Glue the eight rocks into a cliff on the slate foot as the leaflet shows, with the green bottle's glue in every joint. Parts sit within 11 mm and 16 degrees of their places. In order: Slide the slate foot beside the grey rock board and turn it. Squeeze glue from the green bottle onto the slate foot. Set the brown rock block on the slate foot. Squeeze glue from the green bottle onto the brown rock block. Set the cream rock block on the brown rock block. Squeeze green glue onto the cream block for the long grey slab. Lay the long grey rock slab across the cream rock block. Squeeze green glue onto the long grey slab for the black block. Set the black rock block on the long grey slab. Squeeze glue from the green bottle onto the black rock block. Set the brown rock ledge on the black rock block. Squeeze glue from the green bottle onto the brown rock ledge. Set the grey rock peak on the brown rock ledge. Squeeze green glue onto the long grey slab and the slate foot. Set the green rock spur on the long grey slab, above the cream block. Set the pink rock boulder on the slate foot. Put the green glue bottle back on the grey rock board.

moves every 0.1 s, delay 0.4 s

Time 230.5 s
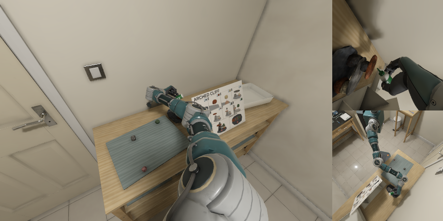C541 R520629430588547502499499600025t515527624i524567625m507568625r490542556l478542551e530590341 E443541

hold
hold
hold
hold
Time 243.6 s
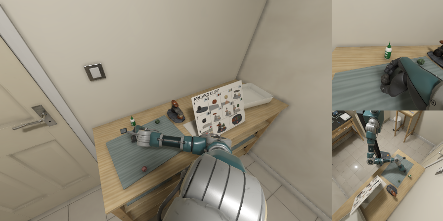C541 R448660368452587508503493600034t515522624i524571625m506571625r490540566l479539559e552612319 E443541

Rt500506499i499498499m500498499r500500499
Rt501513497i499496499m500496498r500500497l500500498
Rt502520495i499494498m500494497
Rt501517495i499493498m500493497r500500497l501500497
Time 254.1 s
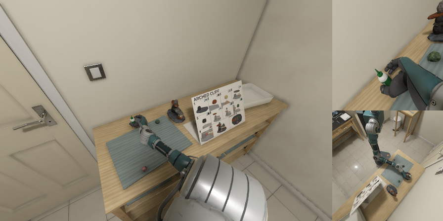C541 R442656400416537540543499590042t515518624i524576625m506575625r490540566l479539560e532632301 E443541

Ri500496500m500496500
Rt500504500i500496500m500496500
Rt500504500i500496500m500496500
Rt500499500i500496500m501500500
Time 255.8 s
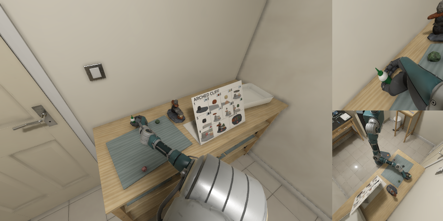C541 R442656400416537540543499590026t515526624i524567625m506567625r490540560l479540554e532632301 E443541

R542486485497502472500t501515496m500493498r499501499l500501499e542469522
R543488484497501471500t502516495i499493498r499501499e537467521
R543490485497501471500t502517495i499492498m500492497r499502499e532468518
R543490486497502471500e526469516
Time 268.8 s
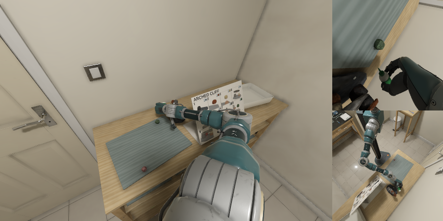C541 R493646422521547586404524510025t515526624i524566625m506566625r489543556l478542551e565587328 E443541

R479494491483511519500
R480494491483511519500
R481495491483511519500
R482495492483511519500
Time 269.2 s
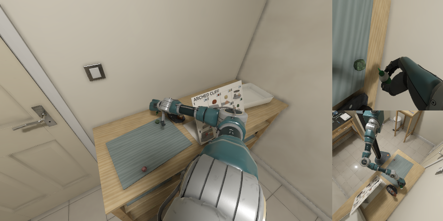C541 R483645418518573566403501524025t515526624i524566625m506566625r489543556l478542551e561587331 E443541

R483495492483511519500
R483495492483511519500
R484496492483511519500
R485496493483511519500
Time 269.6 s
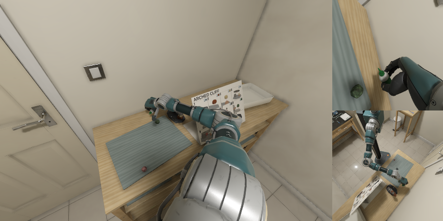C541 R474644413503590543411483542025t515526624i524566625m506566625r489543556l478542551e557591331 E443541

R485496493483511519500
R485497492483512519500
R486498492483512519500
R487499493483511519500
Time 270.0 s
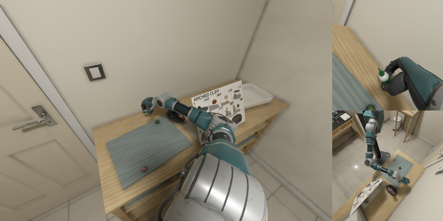C541 R466642410482596519426474562025t515526624i524566625m506566625r489543556l478542551e554596330 E443541

R486501493484511519500
R485504492484511518500
R485507491483512518500
R484510491483512519500
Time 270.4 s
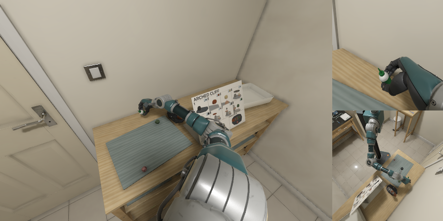C541 R458641407457590500446474580025t515526624i524566625m506566625r489543556l478542551e550603328 E443541

R484516491483511519500
R483520490484511518500
R485519491487509515500
R489517492490507511500
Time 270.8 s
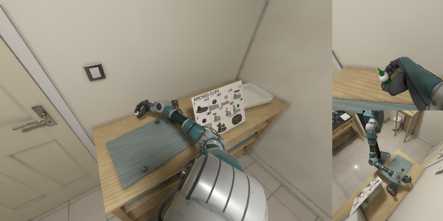C541 R451643403433573488467484593025t515526624i524566625m506566625r489543556l478542551e546611323 E443541

R494510495495504506500
Rt500511498i499494499
R501498499500500500500
R501498499
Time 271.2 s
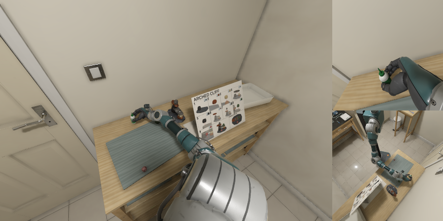C541 R443650400415551485482499598025t515526624i524566625m506566625r489543556l478542551e538620316 E443541

hold
R500500498501500498500
R501502498501500497500
R501503498501500497500
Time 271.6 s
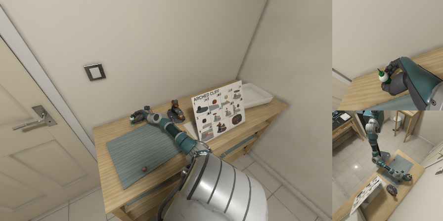C541 R442652399413548485485502599025t514526625i523566625m506566625r489543556l478542551e536622314 E443541

R501504498500500498500
R500504498500500499500
R500504498
R500503499
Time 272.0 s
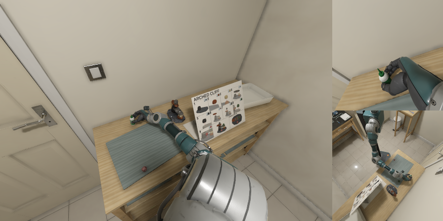C541 R443653399415550486485502599025t514526625i523566625m506566625r489543556l478542551e536622315 E443541

R500503499
R500504498
R500504498t501509498i500496499m500496499
R500499498t500503500i500499500m500499500
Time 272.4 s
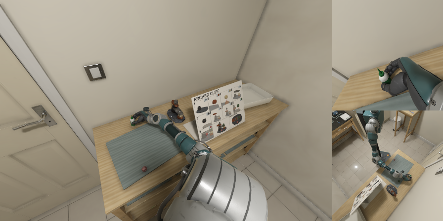C541 R443655399416552486485502599025t514526625i523566625m506566625r489543556l478542551e536622315 E443541

R500498498t499500500i500501500m500501500
Rt499499500i499501500m500501500
Rt500498500i500502500m500502500
Rt500498500i500503500m500503500
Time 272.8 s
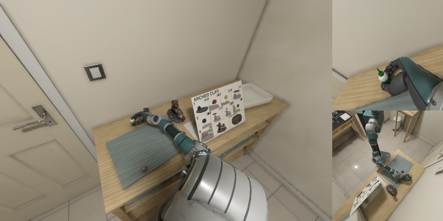C541 R442656400415551486485502599025t515525625i524566625m506566625r489543556l478542551e535623315 E443541

Rt500495500i500506500m500506500r500499501l500499501
Rt500493500i500508500m500509500r500499502l500500503
Ri500507500r500498506l500499504
R504496499r500499504l501497504
R513490501r500499507l501498505
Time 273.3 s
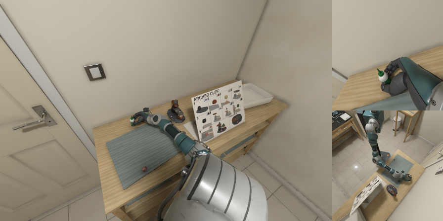C541 R442656399416552486485502599030t515523625i524569626m506568625r489543556l478542551e535623315 E443541

R521481503501501498500l501500503
R527468503502502493500r500499503l500500503
R530464503502503488500r500500502
R535475502503505482500
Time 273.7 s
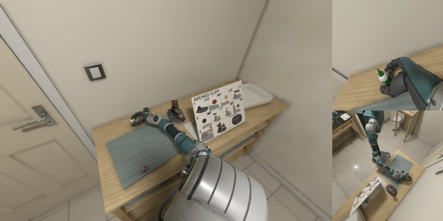C541 R443656399416552486485502599045t514517625i524577626m506577625r490541561l478540555e536622315 E443541

R538491502503506477500t500498500i500502500m500502500l501500501
R539502502504507475500
R537508502504507476500
R535512502504506477500
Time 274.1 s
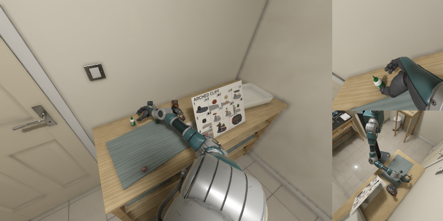C541 R454645402421560490488501599046t515516625i524577626m506577625r490540565l478539559e547617317 E443541

R531513502503505480500
R524513501502504486500
R516510500501502492500
R508505499501501496500
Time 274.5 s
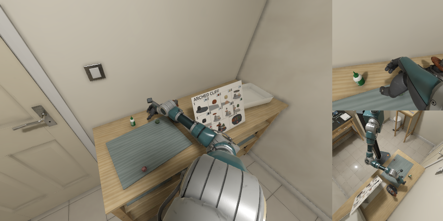C541 R471646404445584501498498600050t514514625i524579626m507579625r490541566l479539560e556611318 E443541

hold
hold
hold
hold
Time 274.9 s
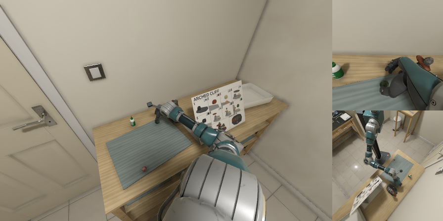C541 R483651405464593506503494600050t514514625i524579626m507579625r490541566l479539560e559609318 E443541

hold
R500501498
R500503498
R500504498
R500504497
R500504497
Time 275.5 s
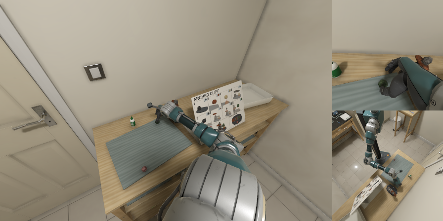C541 R483652405466594507503494600050t514514625i524579626m507579625r490541566l479539560e559609318 E443541

R500504498
R500504499
R500504499
R500504499
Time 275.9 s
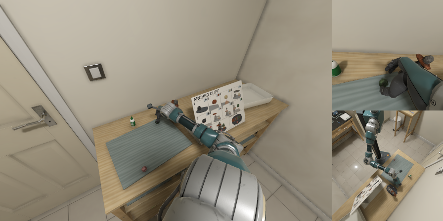C541 R483654405466594507503494600050t514514625i524579626m507579625r490541566l479539560e558610317 E443541

R500504499
R501504498
R501505498t501503500i500498500m500498500
R500505498i500499500m500499500
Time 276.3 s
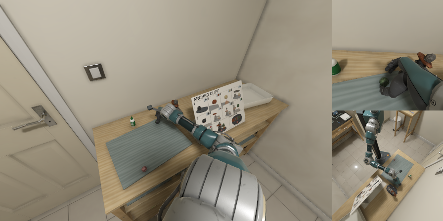C541 R483656405466594507503494600050t514514625i524579626m507579625r490541566l479539560e558611316 E443541

R500505499t501509499i500496500m500497500r500500499l500500499
R500504499t500503500m500497500r500499500l501500500
R500504499t500506499i500496500m500496500r500500499l500500499
R500505499t500498500i500499500m500499500r500500501l500500501
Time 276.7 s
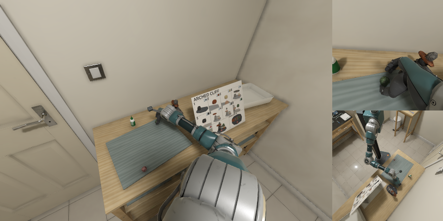C541 R483658405466594507503494600049t515515625i524579626m507579625r490541566l479539560e557612316 E443541

R500505499t500498500
R500499498
R500499498t499497500
Rr500500499
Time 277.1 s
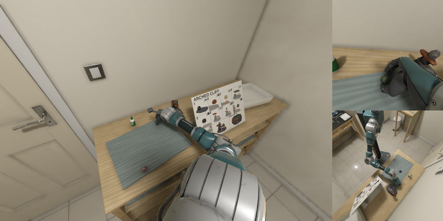C541 R483661405466594507503494600039t515521625i524575626m506575625r490540566l479539559e557613315 E443541

hold
hold
hold
Rt499502500i500496500m500497500
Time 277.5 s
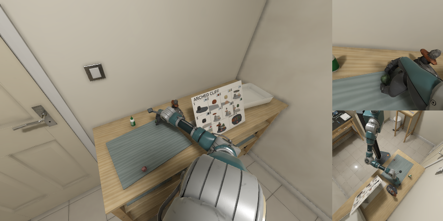C541 R483661405466594507503494600041t516519624i524575626m506575625r490540567l478539560e556613316 E443541

Rt500504500i500494500m500495500
Ri500494500m500495500
Rt500504500i500494500m500495500
Rt500504500i500494500m500495500
Ri500494500m500495500
Rt500499500i500496500m499500500
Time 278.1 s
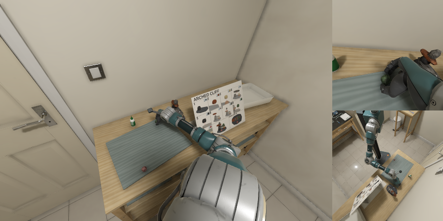C541 R483661405466594507503494600037t515520624i524572626m506573625r490540566l478539560e556613315 E443541

Rt500506499i500497499m500497499l500500499
Rt501514497i499495498m500495498r500500497l501500497
Rt501519495i499493497m500492497
Rr500500497l501501497
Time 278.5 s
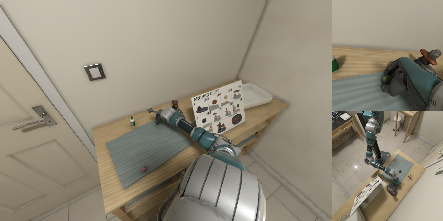C541 R483661405466594507503494600029t515523624i524565626m507568626r490540566l478539560e556613315 E443541

Ri499492498m499490497r500500497l501500497
Rl501500498
Rr500500497l500500498
Rt502516496r500501497l500500498
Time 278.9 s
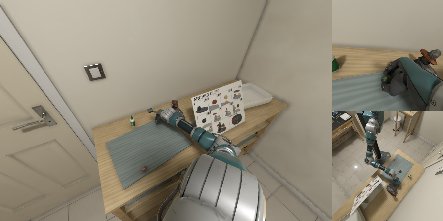C541 R483661405466594507503494600025t515525624i524564625m507568625r490540564l479539558e556613315 E443541

R500497499
R500486499500501500500r500501497l500501498
R500471499500503500500
R500455498500507500500
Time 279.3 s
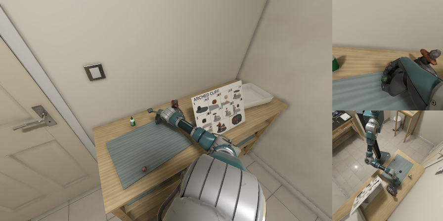C541 R483661405466594507503494600024t515526624i524563625m506567625r490540561l479540555e556613315 E443541

R502445498500512500500m500491497r500501499l500501499
R508443500500518500500e497490511
R517449503500523500500e496490512
R529467507500526500500
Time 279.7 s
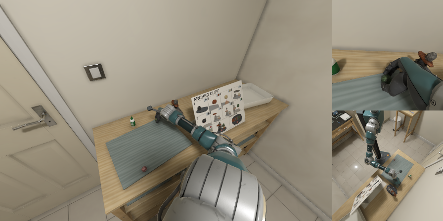C541 R483655405466594508505494600024t515526624i524563625m506567625r490541557l478540552e557612316 E443541

R539485510500527500500t501516496r499501499
R543497511499528500500
R543501512500529499500
R542504511500529499500
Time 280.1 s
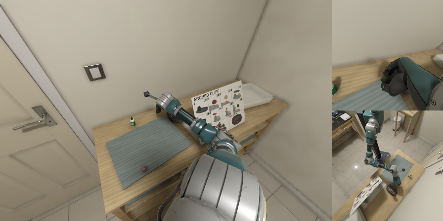C541 R487633406469594516530494595024t515526624i524563625m506567625r490542557l478541551e557608320 E443541

R540508510500528500500e492500505
R537518510500527500500
R533527509500524499500
R523529505500517499500
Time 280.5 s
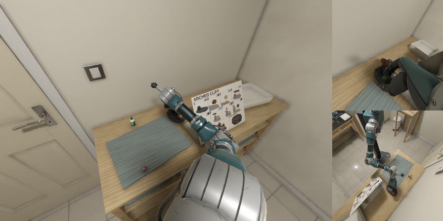C541 R504629412477594527565494576024t515525624i524563625m506567625r489543556l478541551e554609321 E443541

R514523502500510499500
R507512500500505500500
R503503499
hold
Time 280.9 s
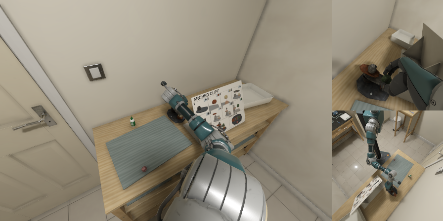C541 R520637417489594533589495545024t515525624i524563625m506567625r489543556l478541551e550610322 E443541

hold
R500499499
R500501499
R499503499
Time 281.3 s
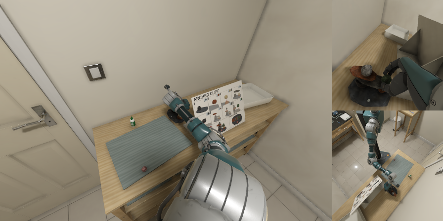C541 R524643418493594534593494536024t515525624i524563625m506567625r489543556l478541551e548612321 E443541

R499505499500499500500
R499504499
R500503498500499500500
R500502498
R500502498
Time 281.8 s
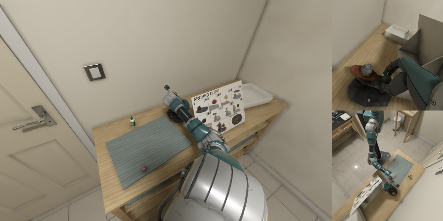C541 R524645418493594534593494536024t515525624i524563625m506567625r489543556l478541551e548612321 E443541

R500502498
R500502499
R500503499
R500502498
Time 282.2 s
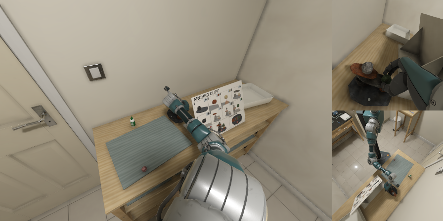C541 R524646418492594533593494538024t515525624i524563625m506567625r489543556l478541551e548613321 E443541

R500502498
R501499499
hold
hold
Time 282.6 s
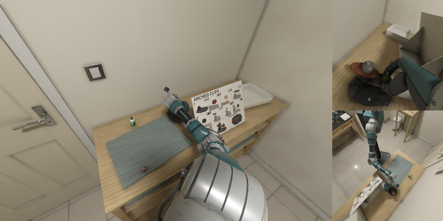C541 R524648418492594534592494538024t515526624i524563625m506567625r489543556l478541551e547613320 E443541

R500499498
hold
hold
Rt500508499i499496499m500495499
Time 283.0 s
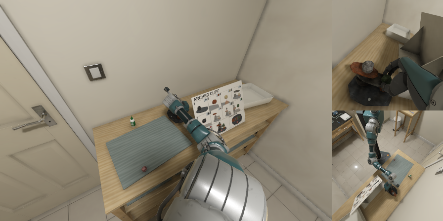C541 R524648418492594533592494538024t515525624i524563625m506567625r489543556l478541551e547613321 E443541

Rt499500500i500499500m500499500
Rt500499500i500501500m500501500
Rt500499500i500502500m500502500
Rt500499500i500503500m500502500
Rt500498500i500503500m500503500
Rt500495500i500509500m500505500r500499504l500499502
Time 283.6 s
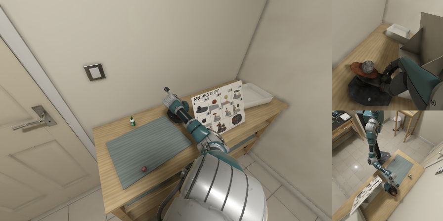C541 R524648418492594533593494538026t515524624i524563625m506567625r489543556l478541551e547613320 E443541

Rt500496500m500504500l501497503
Rt500498500r500498507l501498505
Ri499502500l501499503
Rr500501503
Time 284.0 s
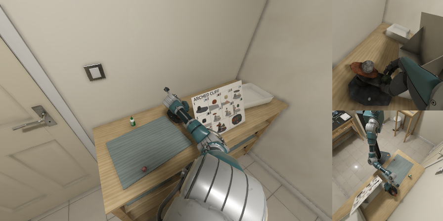C541 R524648418492594533593494538030t515523624i524566626m506570626r489543556l478541551e547613320 E443541

Rr500500502l500500502
Rr500500502
Rr500499503
Rr500500501l501500502
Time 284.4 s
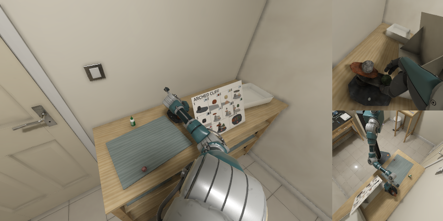C541 R524648418492594533593494538040t515519624i524574626m506574626r490541563l478539556e547613320 E443541

R501492498r500500501
R500480498
R500471499
R500469499
R500476499
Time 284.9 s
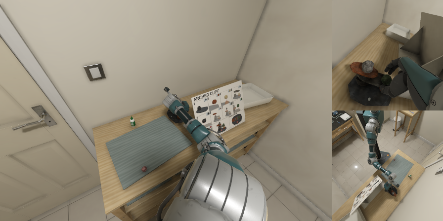C541 R524647418492594533593494538040t515519624i523574626m506574626r490541566l479539559e547613320 E443541

R500488498
hold
hold
hold
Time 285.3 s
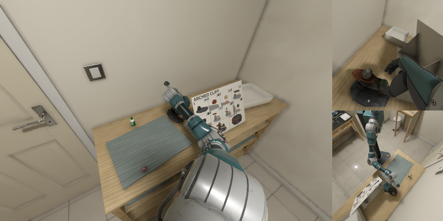C541 R524636418492594534593494538040t515519624i523574626m506574626r490541566l479539559e548611322 E443541

Ri500502500m500499499
Rt500493502i499509502m500490495
Rt500482501i496521501m499478479
Rt500473499i493526498m500472461
Rt500476497i494521496m501481457
Ri495512497m501493473
Ri498505499m500499489
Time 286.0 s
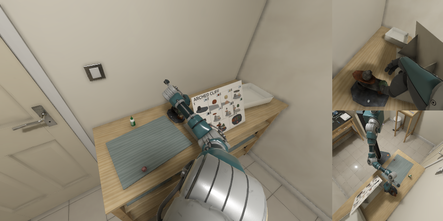C541 R524635418492594533593494537041t515518625i523577626m506571624r490541566l479539559e548610323 E443541

Rm500500496
hold
hold
R496497492500494496500t500507502i500498501
